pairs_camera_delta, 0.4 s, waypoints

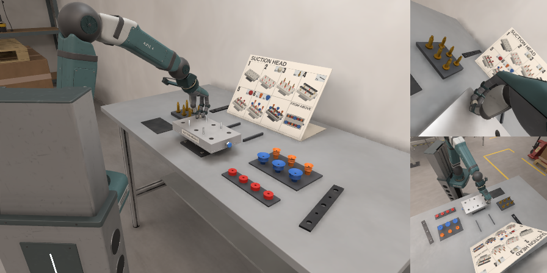R -23 -88 1169, 1 90 43, 68 -32 66, 7, tips 15 36 124, 24 57 126, 6 58 125. Base. Camera 511, -1 -90 -43

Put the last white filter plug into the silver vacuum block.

position x=+0 y=+1 z=+0 rotation rx=+0.0 ry=-0.1 rz=+0.0 grip=+3 thumb thumb_x=+0 thumb_y=-2 thumb_z=+0 index index_x=+0 index_y=+2 index_z=+0 middle middle_x=+0 middle_y=+2 middle_z=+0 | base forward=+0 left=+0 turn_left=+0.0
